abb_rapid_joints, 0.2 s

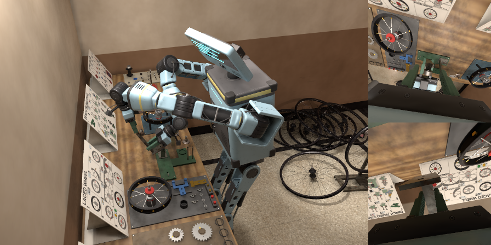R joints 125 -6 -131 111 -134 73 -44, 474 22 184, 83 0 -55, 0 100 0, 24. L joints 121 -6 -118 37 -46 100 38, 531 21 318, -22 1 -98, -1 -100 -1, 52. Torso joints 512. Base. Camera 572 1213 1166, -19 -79 -58, -97 24 -1
T_ROB_R: MoveAbsJ [124.7,-6.4,-130.8,111.3,-133.8,72.6,-43.7], vmax, fine, tool0;
T_ROB_R: g_MoveTo 23.7;
T_ROB_L: MoveAbsJ [120.5,-6.3,-118.4,37.3,-45.6,100.5,38.2], vmax, fine, tool0;
T_ROB_L: g_MoveTo 52.3;
Set_torso [511.6];
Set_base [0.0,0.0,0.0];

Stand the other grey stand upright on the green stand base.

T_ROB_R: MoveAbsJ [124.8,-6.4,-130.7,111.4,-133.8,72.8,-43.7], vmax, fine, tool0;
T_ROB_R: g_MoveTo 0.0;
T_ROB_L: MoveAbsJ [120.5,-5.2,-118.4,40.3,-45.7,98.8,39.3], vmax, fine, tool0;
